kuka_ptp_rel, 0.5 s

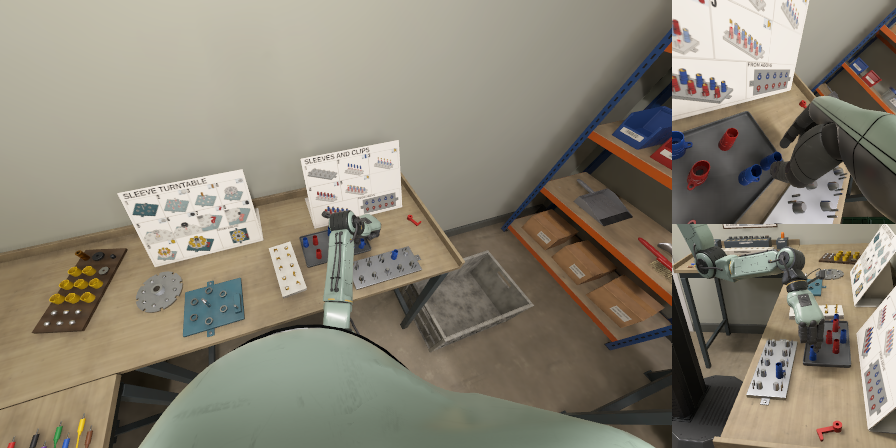R joints 21 17 87 -27 -75 44, 615 -290 67, 2 -3 -100, 43 -90 4, 14, tips 19 33 149, 20 80 150, 8 52 90, -13 49 80. Torso joints 761. Base. Head -17 52. Camera 102 -22 884, 59 -18 -79, -29 -96 0

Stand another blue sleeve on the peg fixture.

PTP_REL {A1 0.00, A2 -0.30, A3 -2.83, A4 -0.43, A5 2.79, A6 1.48}
GRIP(14.2)
